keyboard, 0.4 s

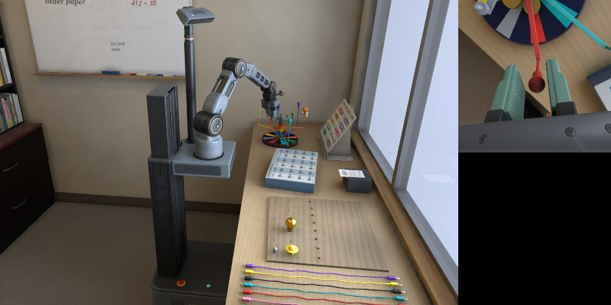R 265 680 2133, 19 95 23, 77 0 -63, 27. Base. Camera 896, 0 40 92, 100 -1 0

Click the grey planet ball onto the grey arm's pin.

> a1 r25 s11
